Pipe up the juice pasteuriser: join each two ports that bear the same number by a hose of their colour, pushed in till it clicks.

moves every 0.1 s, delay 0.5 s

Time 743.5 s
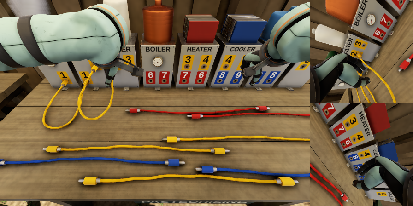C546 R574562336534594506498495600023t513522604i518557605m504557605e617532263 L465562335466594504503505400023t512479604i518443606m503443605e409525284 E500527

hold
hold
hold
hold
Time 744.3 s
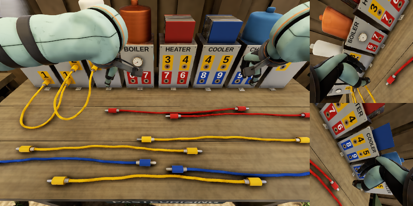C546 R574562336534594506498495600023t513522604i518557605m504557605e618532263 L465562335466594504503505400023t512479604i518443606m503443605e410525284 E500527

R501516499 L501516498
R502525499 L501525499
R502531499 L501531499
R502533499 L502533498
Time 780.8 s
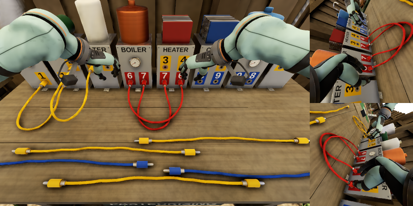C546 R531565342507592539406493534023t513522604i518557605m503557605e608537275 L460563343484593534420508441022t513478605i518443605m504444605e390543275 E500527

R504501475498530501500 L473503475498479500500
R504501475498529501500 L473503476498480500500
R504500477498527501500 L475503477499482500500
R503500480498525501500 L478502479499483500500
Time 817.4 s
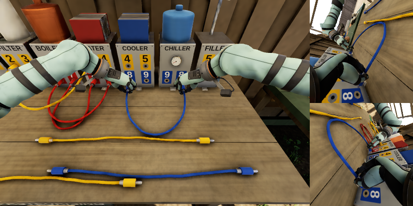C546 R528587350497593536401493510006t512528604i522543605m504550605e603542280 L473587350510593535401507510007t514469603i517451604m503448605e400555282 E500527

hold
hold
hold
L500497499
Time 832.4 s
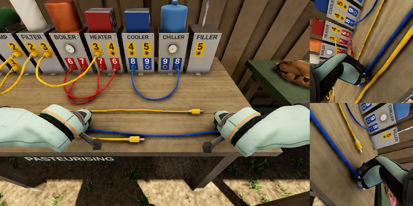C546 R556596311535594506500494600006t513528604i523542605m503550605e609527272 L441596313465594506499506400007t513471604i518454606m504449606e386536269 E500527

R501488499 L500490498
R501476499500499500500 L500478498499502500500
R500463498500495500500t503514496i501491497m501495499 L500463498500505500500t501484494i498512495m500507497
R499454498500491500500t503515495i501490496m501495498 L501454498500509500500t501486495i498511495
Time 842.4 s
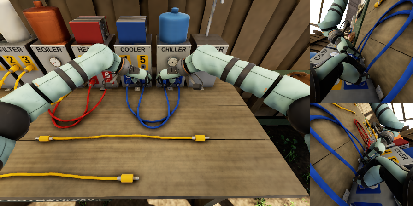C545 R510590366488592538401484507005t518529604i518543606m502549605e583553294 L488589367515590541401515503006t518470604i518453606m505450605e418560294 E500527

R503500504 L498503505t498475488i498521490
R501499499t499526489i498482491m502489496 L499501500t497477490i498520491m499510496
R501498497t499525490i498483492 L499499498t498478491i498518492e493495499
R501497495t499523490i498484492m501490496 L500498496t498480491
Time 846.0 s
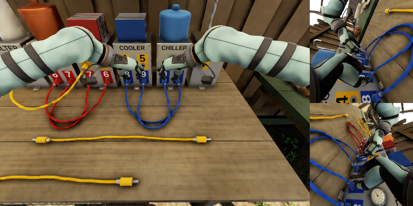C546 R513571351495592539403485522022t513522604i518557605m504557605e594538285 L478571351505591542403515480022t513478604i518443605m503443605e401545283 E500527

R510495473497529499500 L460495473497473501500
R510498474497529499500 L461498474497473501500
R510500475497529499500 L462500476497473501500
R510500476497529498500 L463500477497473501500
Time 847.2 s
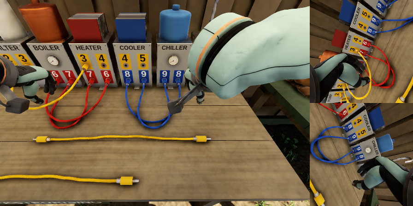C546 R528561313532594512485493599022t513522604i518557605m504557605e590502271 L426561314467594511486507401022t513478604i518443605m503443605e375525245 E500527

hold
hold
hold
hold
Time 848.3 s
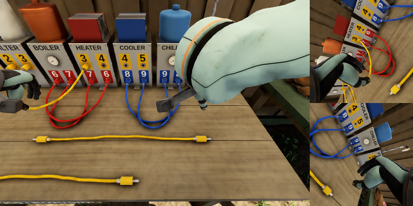C546 R530561310535594504501495600022t513522604i518557605m504557605e584497269 L420561310466594505500505400022t513478604i518443605m503443605e374524242 E500527

B481500502
B480500502
B489500501
L502500501
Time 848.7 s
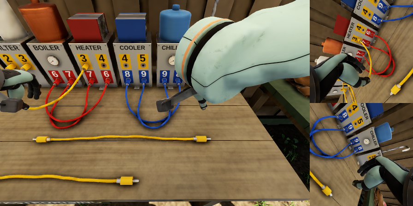C546 R530561310535594504501495600022t513522604i518557605m504557605e584497269 L420561311466594505500505400022t513478604i518443605m503443605e374524242 E500527

hold
hold
hold
hold
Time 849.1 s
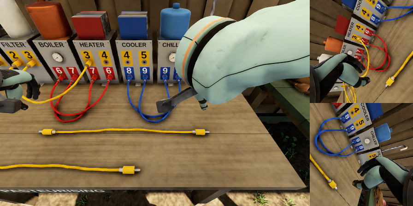C546 R530560310535594505501494600022t513522604i518557605m504557605e584497271 L420561310466594506500506400022t513478604i518443605m503443605e374525243 E500527

hold
hold
hold
hold
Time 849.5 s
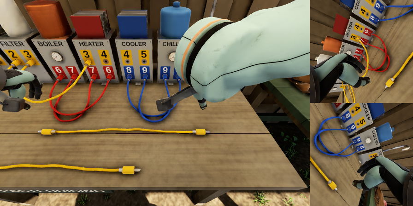C546 R530561310535594504501495600022t513522604i518557605m504557605e584497268 L420562310466594505500505400022t513478604i518443605m503443605e374524241 E500527

R501507498 L501506498
R501516497 L501515497
R501525499 L500525498
R501533500 L500532499
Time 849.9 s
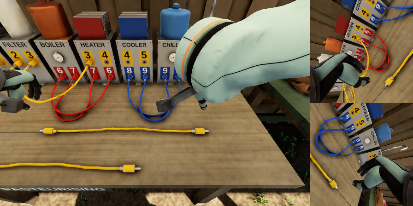C546 R530561310535594504501495600022t513522604i518557605m504557605e584497270 L420561311466594505500505400022t513478604i518443605m503443605e374525242 E500527

R501534499 L500533500
R501530498500499501500 L501530499
R501522498 L501522498
R501514498 L501513498
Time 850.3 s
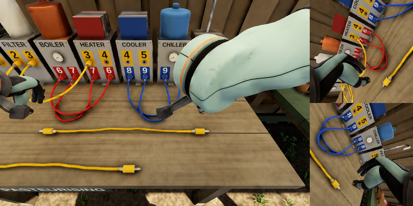C546 R530568310535594505501495600022t513522604i518557605m504557605e583499273 L420569311466594505500506400022t513478604i518443605m503443605e373526242 E500527

R501506498 L501505498
hold
hold
hold
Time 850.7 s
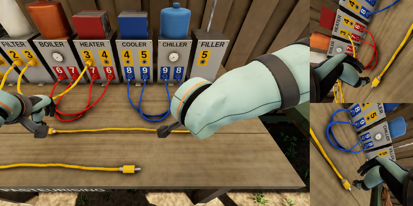C546 R530581310534594505501495600022t513522604i518557605m504557605e581504277 L420581310466594505500505400022t513478604i518443605m503443605e373529243 E500527

hold
R504506500 L497506500
R507515500 L494514500
R506519500 L495518499
R505519500 L496519499
R503516499 L498517499
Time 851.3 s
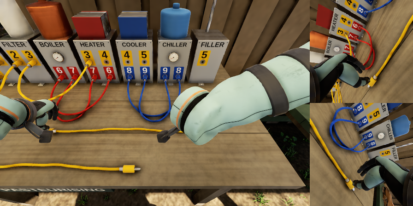C546 R530584310534594505500495600022t513522604i518557605m504557605e580506279 L420584310466594505500505400022t513478604i518443605m503443605e373530244 E500527

R502512498 L500512499
R501507499 L501506499
R501503499 L500502499
L500501499
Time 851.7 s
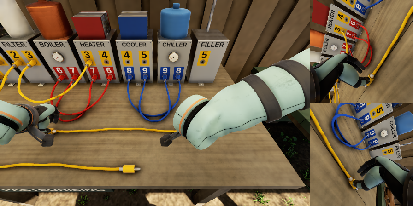C546 R532590310534594504501495600022t513522604i518557605m504557605e581510281 L418590310466594505500505400022t513478604i518443605m503443605e372532244 E500527

hold
hold
Rt501504500i500495500m500495500 Lt501497500i500504500m500505500
hold
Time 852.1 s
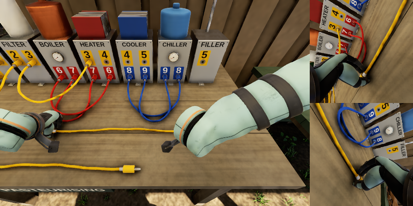C546 R532596310534594505500495600022t512522604i518556605m504557605e580514283 L418596311466594505500505400022t512478604i518443605m503443605e372534245 E500527

Ri500494500m500495500 Lm500505500
Rt500504500i500493499m500495500 Lt500497500i500505500m500505500
Rt500504500i500493499m500495500 Lt500497500i500505500m500505500
Rt500499500i500492499m500500499 Li500506500m500501500
Ri500494500 Lt500501500i500507499m500499499
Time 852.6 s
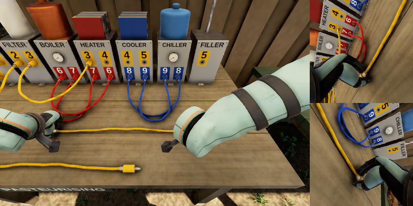C546 R532596311534594505500495600021t512522604i518557605m504556605e580514284 L417596311466594505500506400021t512477604i517443605m503444605e372534246 E500527

Ri500495500m500500499 Li500508499
R501501499i500494500 Lt500502500i501509499
Rt500502499i500496499m500501500
Rt500509498i500494497m500498499 Li500510499
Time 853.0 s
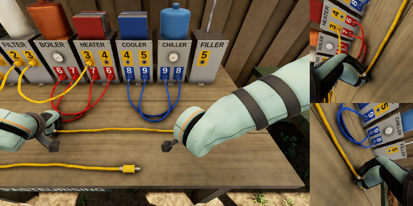C546 R532596311534594505500494600013t513526605i517552606m504551606e580514284 L417596311466594506500506400015t512475604i517445606m503449606e372534245 E500527

Rt501516495i500490495m500496498 Lt500497499i500508498
Rt501518494i499486494m500494498 Lt501489497i499511495m500503499
Rt502517494i499487494 Lt502482494i499515493m500505498
Lt502482494i499514494m500506498
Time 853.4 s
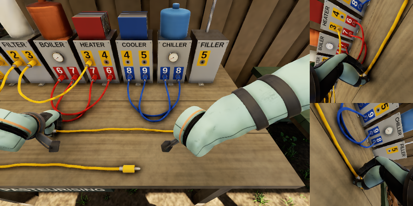C546 R532596311534594505500494600012t513525604i517547606m504552605e580514284 L417596311466594506500507400015t513476604i517448607m503448605e372534245 E500527

hold
hold
hold
Lt502483494
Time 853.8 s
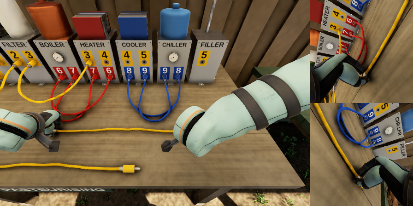C546 R532596311534594505500494600008t513529604i518546605m503551604e580514284 L417596311466594506500507400011t513474604i518453606m503449605e372534245 E500527

R501495498 L500495498
R501484498 L500485498499501500500
R500469499500498500500t501514496i499489496 L500470499500503500500t501486495i500512495
R501458498500494499500t501511497i500490497m500496499 L501457498500506500500t501488497i500510496m501504499
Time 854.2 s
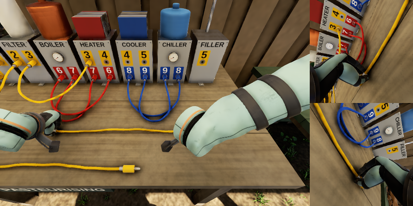C546 R532596311534594505500494600007t513529604i517546605m503551605e580514284 L417596311466594506500506400007t513472604i517454605m503450604e372534245 E500527

R501455498500487500500 L503454498500512500500
R501461499500479500500t501514495i500488495m500495498 L506460500500520500500t501487496i499511496
R502468503500475500500t501517494i498487495m501494498 L511467503500525501500t501485495i499512495m500506498
R503474506500474500500t501519493i498486494 L517473507500527500500t501482494i498514495
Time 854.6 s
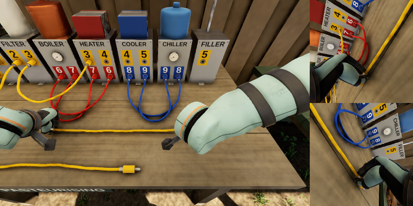C546 R533591310534594505500495600007t513529604i517546605m503551605e581512282 L418591310466594506498505400007t513472604i517454606m503450604e372533243 E500527

R505478509500473500500 L523477510500527500500t501481493i498514494m500507497
R506480511500473500500m500494498 L526479511500527500500
R505482512500473500500 L530481511500527500500i499515494
R503485512501473500500 L533485511501527500500e507498524
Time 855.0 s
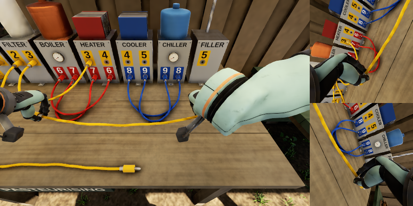C546 R532574311532594513476495597007t513528604i519545606m503550605e592506274 L419574311468594513475505403008t513472604i519455606m504450605e371527235 E500527

R502488513501473500500 L536488513501527500500
R501490514501473500500 L539490514501527500500i493510496
R499493515502473500500 L542494515502527500500t502479492i493511495m500508497
R497496515502473500500 L544496515502527499500
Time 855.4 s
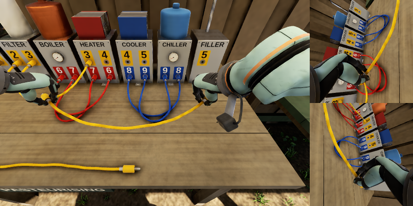C546 R534564316524594525439495579007t513528604i520545606m504550605e607512265 L430564316476594525438505422007t513473604i521456606m503450605e371526236 E500527

R496497515502474500500 L543497514502525499500i499516493
R496498513503477500500 L540498513502522500500
R496499510503482500500 L532499510502518500500
R497499506502488500500 L522500506502512499500
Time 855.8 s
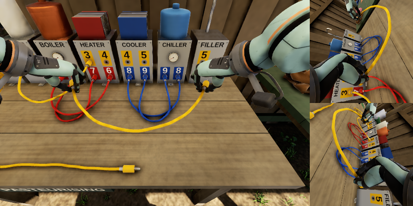C546 R533559322512594533412494548007t513528604i520544606m504550605e613518262 L447559323488594533412505454006t511472604i520457606m503450605e375526248 E500527

R498499502501493500500 L513499502501507499500
R499499500
L500499499501500500500
L499499499
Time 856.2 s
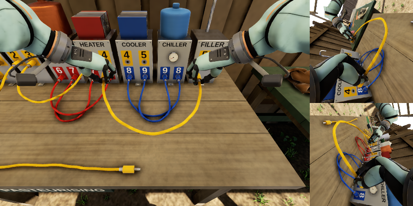C546 R531559329498593538401493513007t513528604i520544606m504550605e612523265 L466559329502593537401506489007t510472604i515455606m502451605e385529265 E500527

hold
hold
hold
R499498498 L499499498
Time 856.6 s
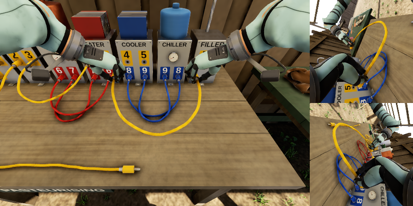C546 R531559331495592538400493504007t513528604i520544606m503550605e611525268 L471559330506592538400507498007t510472604i515455606m502451605e389531271 E500527

hold
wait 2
B502496500
B506484500
B512471499
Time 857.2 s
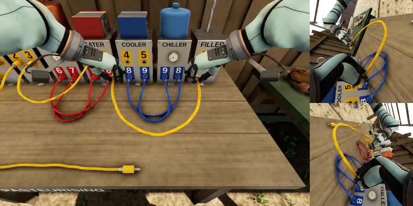C546 R530559330495592538400493504007t513528604i520544606m503550605e611525268 L470559330506592538400507498007t510472604i515455606m502451605e388532270 E500527

B515462499
B515462498
R502499499500499500500 B512470499
B506485500
hold
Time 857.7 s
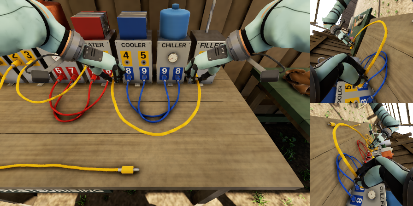C546 R531558331495592539400494504007t513528604i520544606m503550605e614526269 L471559331506592539400508498007t510472604i515455606m502451605e391532271 E500527

hold
hold
hold
hold
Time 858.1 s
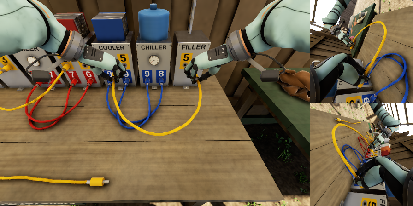C546 R530559330494592538400492503007t513528604i520544606m503550605e609525267 L470559330505592538400506498007t510472604i515455606m502451605e386531269 E500527

hold
hold
hold
hold
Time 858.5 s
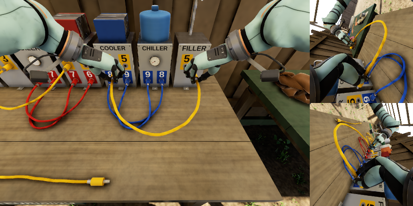C546 R531559331495592539400493503007t513528604i520544606m504550605e612526268 L470559331506592538400508498007t510472604i515455606m502451605e390532271 E500527

hold
R500503507 L501503507499501500500
R500508516500501500500 L500507515499502500500
R499513526500502500500 L499512524499502500500
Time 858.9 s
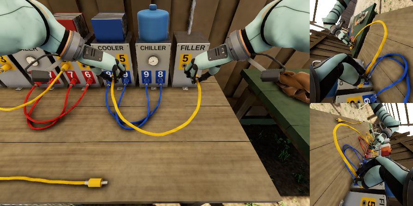C546 R530559330495592538400493503007t513528604i520544606m503550605e611525268 L470559330506592538400507498007t510472604i515455606m502451605e388531270 E500527

R498515532500502500500 L499516530499502500500
R499515533500502500500 L499515531499502500500
R500513530500502500500 L499513528499502500500
R500509522 L500508521
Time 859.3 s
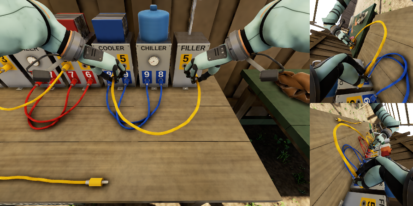C546 R530560332495592539400493503007t513528604i520544606m503550605e611526269 L470560332506592538400507498007t510472604i515455606m502451605e389532272 E500527

R500504513 L500504513
R500501505 L500501506
hold
R500498499
